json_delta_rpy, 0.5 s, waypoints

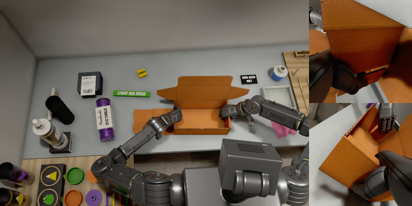R 451 -130 818, 2 0 -100, 15 99 0, 6, tips 12 29 103, 17 46 104, 4 49 104, -11 49 102, -24 50 92. L 494 128 832, 71 7 -70, -3 100 7, 0, tips 11 -32 103, 17 -41 105, 3 -43 104, -11 -43 102, -23 -42 92. Base. Camera -39 188 2113, 42 3 -91, -4 -100 -5

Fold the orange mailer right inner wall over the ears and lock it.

{"right": {"position": {"x": -1.7, "y": -2.0, "z": -11.9}, "rotation": {"roll": 0.0, "pitch": 1.3, "yaw": -0.4}, "grip": 0.00, "thumb": {"thumb_x": 2.0, "thumb_y": 10.9, "thumb_z": -3.2}, "index": {"index_x": -0.2, "index_y": -4.3, "index_z": -1.6}, "middle": {"middle_x": -0.1, "middle_y": -1.3, "middle_z": -0.2}, "ring": {"ring_x": 0.2, "ring_y": -1.8, "ring_z": -0.6}, "little": {"little_x": 1.0, "little_y": -1.6, "little_z": -0.3}}, "left": {"position": {"x": 1.5, "y": -0.2, "z": -0.9}, "rotation": {"roll": 0.1, "pitch": 0.0, "yaw": -0.2}, "thumb": {"thumb_x": 9.0, "thumb_y": -30.6, "thumb_z": -17.5}, "index": {"index_x": -0.9, "index_y": 17.4, "index_z": -9.0}, "middle": {"middle_x": 0.3, "middle_y": 5.4, "middle_z": -3.0}, "ring": {"ring_x": 1.5, "ring_y": 5.2, "ring_z": -2.2}, "little": {"little_x": 0.3, "little_y": 2.3, "little_z": -0.8}}}
